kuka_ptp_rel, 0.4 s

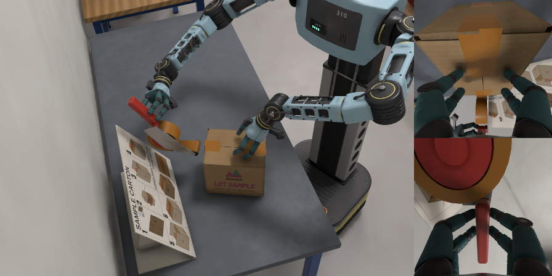R joints 33 49 -40 69 -12 29 11, 675 -295 1072, 83 56 0, -46 69 56, 15, tips 17 -16 130, 19 15 130, -19 15 130, -19 -16 130. L joints 89 23 -110 94 75 -41 -66, 510 -37 980, 28 -41 -87, 83 56 0, 67, tips 19 42 131, 19 -41 131, -19 -42 131, -19 42 131. Torso joints 806. Base. Camera 1220 618 2192, -41 -49 -77, -70 71 -7

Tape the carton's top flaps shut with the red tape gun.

R: PTP_REL {A1 0.40, A2 -0.20, A3 -0.22, A4 -0.44, A5 -0.14, A6 0.11, A7 0.14}
R: GRIP(0.2)
R: SET_index({index_x 0.0, index_y -0.1, index_z 1.0})
R: SET_ring({ring_x -1.0, ring_y 0.3, ring_z -0.1})
L: PTP_REL {A1 0.00, A2 0.00, A3 0.02, A4 -0.04, A5 0.07, A6 -0.02, A7 -0.07}
L: GRIP(70.5)
L: SET_index({index_x 0.0, index_y -1.9, index_z 0.6})
